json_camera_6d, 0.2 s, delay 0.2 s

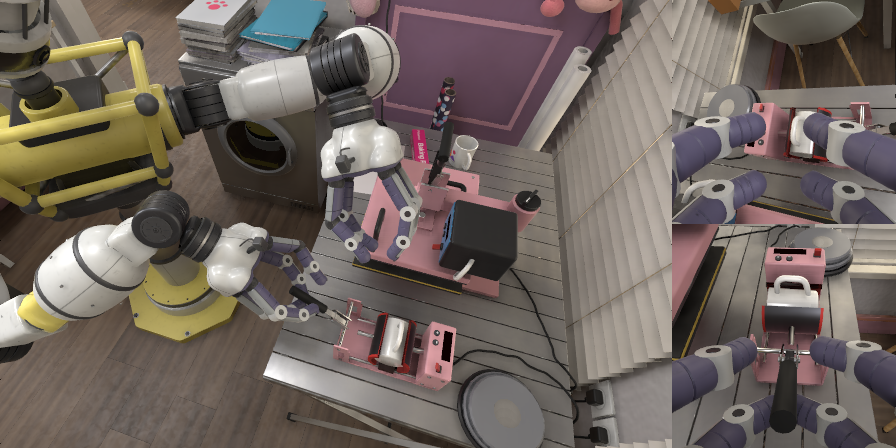R -67 160 797, 75 50 43, -21 80 -57, 46, tips 29 -36 234, 29 36 235, -29 13 234, -29 -11 234. L 89 41 699, 24 94 24, -91 13 40, 32, tips 30 29 234, 29 -29 234, -29 -29 234, -29 29 234. Camera 949, 2 -58 -82
{"right": {"position": [-0.067, 0.160, 0.797], "rotation": [0.624, -0.335, -0.706, -0.213, 0.797, -0.566], "gripper": 0.046, "thumb": [0.029, -0.036, 0.234], "index": [0.029, 0.036, 0.235], "middle": [-0.029, 0.013, 0.234], "ring": [-0.029, -0.011, 0.234]}, "left": {"position": [0.089, 0.041, 0.699], "rotation": [-0.349, 0.318, -0.882, -0.905, 0.130, 0.405], "gripper": 0.032, "thumb": [0.030, 0.029, 0.234], "index": [0.029, -0.029, 0.234], "middle": [-0.029, -0.029, 0.234], "ring": [-0.029, 0.029, 0.234]}}

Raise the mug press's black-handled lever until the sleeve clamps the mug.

{"right": {"position": [-0.044, 0.148, 0.770], "rotation": [0.618, -0.339, -0.709, -0.215, 0.795, -0.568], "gripper": 0.046, "thumb": [0.029, -0.036, 0.235], "index": [0.029, 0.036, 0.235], "middle": [-0.029, 0.000, 0.228], "ring": [-0.029, -0.005, 0.230]}, "left": {"position": [0.089, 0.041, 0.699], "rotation": [-0.349, 0.316, -0.882, -0.905, 0.129, 0.405], "gripper": 0.032, "thumb": [0.030, 0.029, 0.234], "index": [0.029, -0.029, 0.234], "middle": [-0.029, -0.028, 0.234], "ring": [-0.029, 0.028, 0.234]}}
